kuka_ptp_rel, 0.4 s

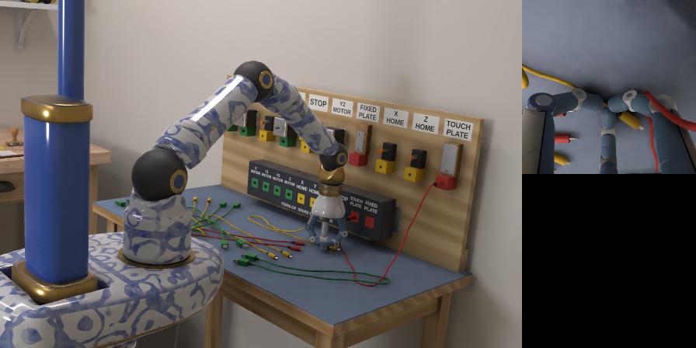R joints -13 51 -17 83 17 48 75, 602 14 1, 0 -1 -100, 9 -100 1, 6, tips 0 -17 131, 8 3 134, -7 3 134. Torso joints 577. Base. Camera -678 -1105 582, 66 72 -23, 75 -66 7

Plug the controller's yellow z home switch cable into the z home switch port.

GRIP(0.0)
SET_thumb({thumb_x 0.0, thumb_y 6.2, thumb_z -3.9})
SET_index({index_x -10.9, index_y -6.3, index_z -7.8})
SET_middle({middle_x 5.9, middle_y -2.8, middle_z -7.5})
